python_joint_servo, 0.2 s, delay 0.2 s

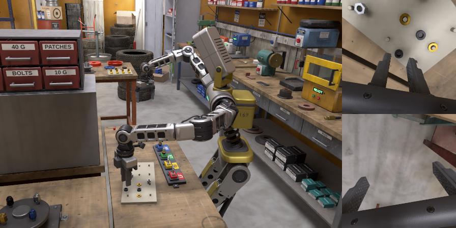R joints -41 136 26 87 -53 71 -114, 478 -355 132, 0 0 -100, 75 66 0, 110. L joints 107 64 -116 72 -79 82 -140, 478 476 59, 0 0 -100, -57 82 0, 29. Torso joints 395. Base. Camera 307 1503 757, 0 -93 -36, -100 -1 4
right.servo_j([-0.718, 2.381, 0.454, 1.512, -0.927, 1.231, -1.997])
right.gripper.move(0.110)
left.servo_j([1.871, 1.122, -2.031, 1.256, -1.387, 1.434, -2.439])
left.gripper.move(0.029)
torso.move(0.395)
base.move(0.000, 0.000, 0.000)

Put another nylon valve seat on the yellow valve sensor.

left.servo_j([1.864, 1.120, -2.031, 1.249, -1.390, 1.424, -2.440])
